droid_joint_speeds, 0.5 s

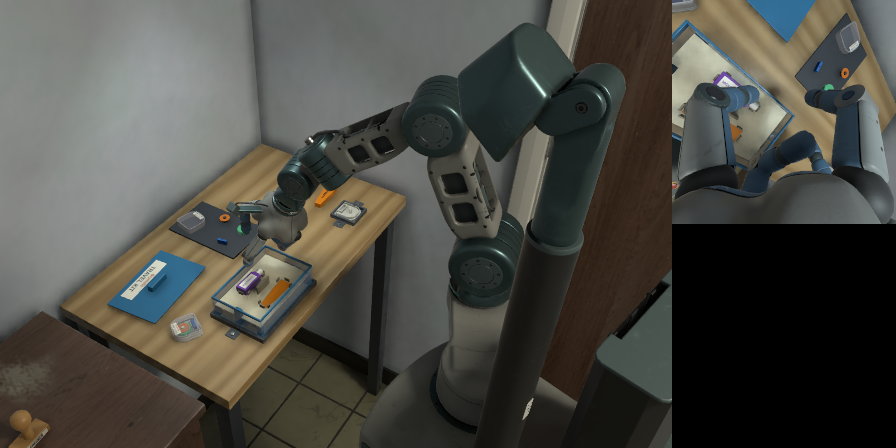R joints 51 -77 16 118 11 21 96, 588 10 876, 45 2 -89, 22 -97 9, 92, tips 0 -56 158, 49 0 157, 0 56 158, 24 0 99. Torso joints 530. Base. Camera -260 649 1827, 54 -54 -65, -70 -71 0

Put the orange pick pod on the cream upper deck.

[0.24, 0.36, 0.22, -0.29, -0.03, -0.08, -0.66, 0.42, 0.000, 0.000, 0.000, 0.000, 0.000, 0.000, 0.000, 0.000, 0.000, 0.000, 0.000, 0.000, -0.003, 0.000, 0.000, 0.000]
